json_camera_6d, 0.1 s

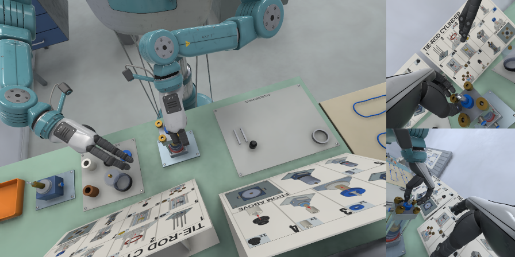R -188 58 512, 54 46 70, 67 27 -69, 96, tips 15 -12 123, 21 106 124, 4 106 125. L -39 10 562, 10 43 90, -27 -86 44, 28, tips 15 -25 125, 22 -68 125, 4 -68 125. Base. Camera 669, -10 -43 -90
{"right": {"position": [-0.188, 0.058, 0.512], "rotation": [0.510, -0.846, 0.154, 0.666, 0.275, -0.694], "gripper": 0.096, "thumb": [0.015, -0.012, 0.123], "index": [0.021, 0.106, 0.124], "middle": [0.004, 0.106, 0.125]}, "left": {"position": [-0.039, 0.010, 0.562], "rotation": [-0.959, 0.282, -0.029, -0.266, -0.858, 0.439], "gripper": 0.028, "thumb": [0.015, -0.025, 0.125], "index": [0.022, -0.068, 0.125], "middle": [0.004, -0.068, 0.125]}, "base": [0.000, 0.000, 0.000]}

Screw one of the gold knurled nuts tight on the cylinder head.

{"right": {"position": [-0.187, 0.058, 0.512], "rotation": [0.510, -0.847, 0.154, 0.666, 0.275, -0.694], "gripper": 0.096, "thumb": [0.015, -0.012, 0.123], "index": [0.021, 0.106, 0.124], "middle": [0.004, 0.106, 0.125]}, "left": {"position": [-0.038, 0.010, 0.564], "rotation": [-0.933, 0.355, -0.060, -0.343, -0.830, 0.440], "gripper": 0.027, "thumb": [0.015, -0.026, 0.125], "index": [0.022, -0.068, 0.126], "middle": [0.004, -0.068, 0.125]}, "base": [0.000, 0.000, 0.000]}
